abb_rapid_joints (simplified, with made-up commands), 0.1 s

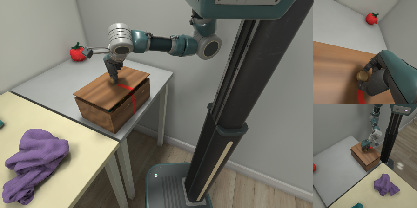R joints -22 11 -14 127 -32 -96 76, 313 -218 161, -1 0 -100, 45 -89 0, 12, tips 15 27 124, 15 63 126, 7 45 63, -10 42 56, -22 42 50. Torso joints 902. Base. Camera 190 375 550, -8 -74 -67, -100 8 3
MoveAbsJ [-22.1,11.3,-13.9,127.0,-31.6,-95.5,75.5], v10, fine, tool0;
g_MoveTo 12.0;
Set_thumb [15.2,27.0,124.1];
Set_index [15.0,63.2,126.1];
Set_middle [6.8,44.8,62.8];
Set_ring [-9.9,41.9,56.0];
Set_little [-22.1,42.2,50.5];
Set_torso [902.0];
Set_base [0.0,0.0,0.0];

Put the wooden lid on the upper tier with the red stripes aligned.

MoveAbsJ [-23.1,11.6,-14.6,126.5,-33.4,-93.4,77.3], v40, fine, tool0;
g_MoveTo 0.0;
Set_thumb [17.0,46.1,118.2];
Set_index [18.0,44.5,119.5];
Set_middle [6.7,44.3,63.1];
Set_ring [-10.0,41.7,56.6];
Set_little [-21.7,41.9,50.9];
